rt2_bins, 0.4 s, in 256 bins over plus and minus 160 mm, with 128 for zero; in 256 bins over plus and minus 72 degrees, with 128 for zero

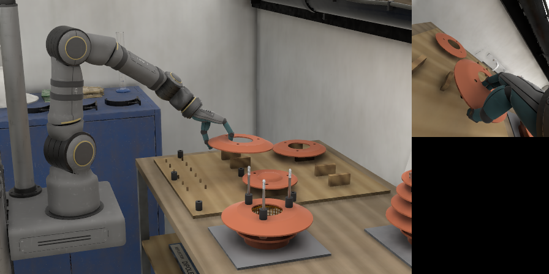R 470 55 103, 16 -5 -98, 90 -40 17, 35, tips 12 14 103, 19 65 105, 5 58 104. Base. Camera -35 -1578 628, 26 92 -28, 96 -28 -1

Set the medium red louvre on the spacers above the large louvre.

0 114 56 151 128 126 128 193 128 128 128 128 128 128 128 128 128 128 128 128
